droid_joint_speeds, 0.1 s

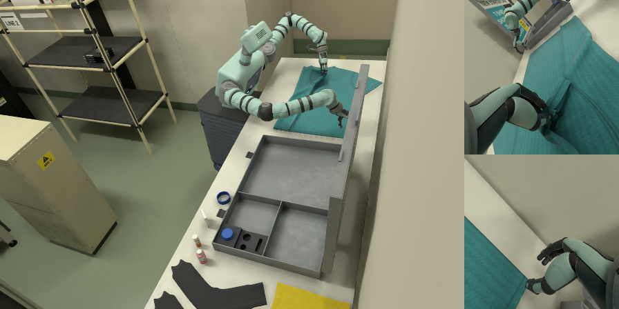R joints 105 48 -69 65 -131 75 -166, 757 -144 62, 0 0 -100, 99 15 0, 39, tips 13 14 104, 18 65 105, 3 65 105. L joints 96 114 -77 124 135 -53 -13, 473 309 69, 0 -1 -100, -62 78 -1, 2, tips 14 -35 103, 18 -50 105, 3 -49 104. Torso joints 94. Base. Camera 1085 -1440 1173, -47 56 -68, 85 51 -17

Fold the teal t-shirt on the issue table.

[0.00, 0.01, 0.00, 0.01, 0.00, 0.00, 0.00, 0.52, 0.000, 0.000, 0.000, 0.000, 0.000, 0.000, 0.000, 0.000, 0.000, -0.08, -0.22, 0.01, -0.17, -0.41, 0.14, 0.38, 1.00, 0.000, 0.000, 0.000, -0.005, 0.011, 0.002, 0.000, 0.000, 0.000, 0.000, 0.000, 0.000, 0.00]
